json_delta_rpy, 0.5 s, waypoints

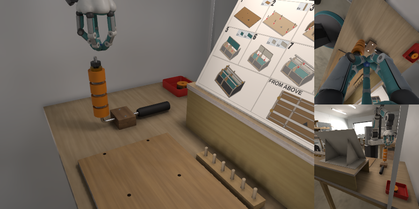R 597 -116 260, 0 0 -100, 41 -91 0, 11, tips 0 -13 145, 13 -4 145, 8 11 145, -8 11 145, -13 -4 145. Base. Camera -80 -498 455, 85 27 -45, 30 -96 0

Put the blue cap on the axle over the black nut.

{"arm": {"position": {"x": -33.1, "y": 1.2, "z": -4.3}, "rotation": {"roll": 0.0, "pitch": 0.2, "yaw": -0.1}, "grip": 0.08, "thumb": {"thumb_x": 0.0, "thumb_y": 21.4, "thumb_z": -14.8}, "index": {"index_x": -29.9, "index_y": 9.8, "index_z": -24.6}, "middle": {"middle_x": -18.6, "middle_y": -25.6, "middle_z": -24.6}, "ring": {"ring_x": 18.2, "ring_y": -25.0, "ring_z": -24.1}, "little": {"little_x": 29.9, "little_y": 8.2, "little_z": -24.0}}, "base": {"forward": 0.5, "left": -0.1, "turn_left": 0.0}}
